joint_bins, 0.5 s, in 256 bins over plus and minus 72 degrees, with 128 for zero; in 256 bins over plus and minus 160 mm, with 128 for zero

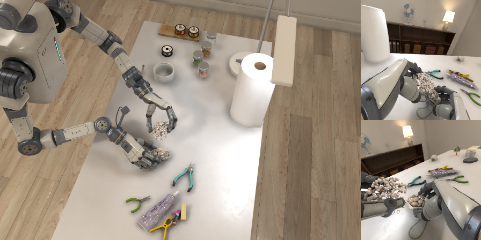R joints -4 8 -26 105 -46 -53 114, 490 -112 27, 70 33 -63, 52 -84 15, 42, tips 15 18 125, 21 75 126, 4 76 126, -12 72 122, -26 74 109. L joints 30 25 -51 106 12 -45 84, 496 -54 109, 20 -72 -66, -98 -13 -16, 53, tips 16 -8 125, 21 -76 126, 4 -76 126, -13 -74 122, -28 -90 109. Torso joints 514. Camera 702 -867 1280, -10 59 -80, 98 21 4

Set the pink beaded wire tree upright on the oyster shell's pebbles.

128 128 128 128 128 128 128 72 128 128 128 128 128 128 128 128 128 128 128 128 128 128 128 145 120 115 105 153 145 110 100 128 128 128 128 128 128 128 128 128 128 128 128 128 128 128 128
